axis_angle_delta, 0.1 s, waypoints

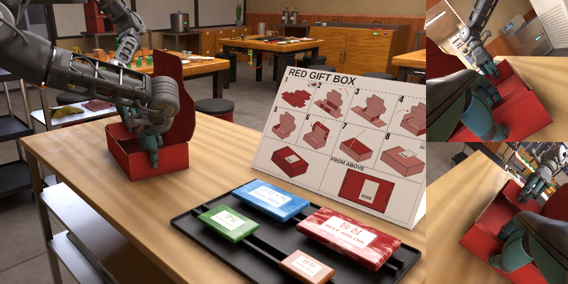R 221 -360 862, 8 0 -100, -25 97 -2, 5, tips 17 37 124, 22 58 123, 6 58 123, -10 44 55. L 172 -136 883, 10 -33 -94, -22 91 -34, 46, tips 15 -17 124, 24 -78 125, 7 -79 125, -10 -40 63. Base. Camera 156 -1242 1262, 23 90 -37, 97 -25 -1

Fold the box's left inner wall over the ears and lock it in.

right position: -0.1 0.2 -0.9; rotation: 0.34 0.84 -0.41 1.5; gripper: 0.0; thumb: 0.0 2.1 -0.8; index: 0.0 -0.2 -0.1; middle: 0.0 -0.2 -0.1; ring: 0.0 -0.1 0.3
left position: 0.1 0.3 -0.5; rotation: 0.96 0.28 -0.01 4.0; gripper: 2.7; thumb: 0.0 -0.6 -0.1; index: -0.1 0.5 -0.1; middle: 0.0 0.4 -0.1; ring: 0.0 0.0 -0.1
base: 0.0 -0.1 0.0
